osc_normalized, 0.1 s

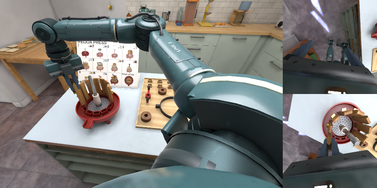R 548 -188 210, -1 0 -100, -20 -98 0, 11. L 413 225 341, 0 0 -100, 0 -100 0, 110. Base. Head -50 41. Camera 84 -64 512, 49 -58 -66, -76 -65 0

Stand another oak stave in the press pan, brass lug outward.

[0.000, -0.001, -0.034, 0.000, 0.000, 0.000, 0.89, 0.000, 0.000, 0.000, 0.000, 0.000, 0.000, -1.00, 0.000, 0.000, 0.000, 0.000, 0.000]
